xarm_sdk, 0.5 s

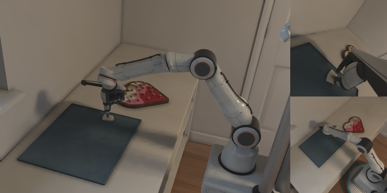R 724 -62 843, 0 0 -100, 21 -98 0, 5, tips 21 48 176, 22 86 178, 9 62 105, -14 57 94, -30 56 85. Base. Camera 159 1271 1775, 24 -83 -50, -95 -31 7
arm.set_servo_cartesian([724.1, -62.1, 842.8, -179.8, 0.1, 12.0])
arm.set_gripper_position(30)
arm.move_thumb(20.8, 47.8, 176.4)
arm.move_index(22.1, 86.0, 178.4)
arm.move_middle(8.9, 61.8, 105.4)
arm.move_ring(-13.9, 57.0, 93.5)
arm.move_little(-30.0, 55.5, 84.6)
base.move(0.0, 0.0, 0.0)

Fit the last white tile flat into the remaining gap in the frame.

arm.set_servo_cartesian([723.5, -61.1, 814.5, -179.7, 0.2, 11.9])
arm.set_gripper_position(34)
arm.move_thumb(20.9, 47.6, 176.4)
arm.move_index(22.0, 85.9, 178.3)
arm.move_middle(8.7, 62.1, 104.7)
arm.move_ring(-13.9, 57.0, 93.7)
arm.move_little(-30.2, 55.8, 84.0)
base.move(0.1, 0.1, 0.0)
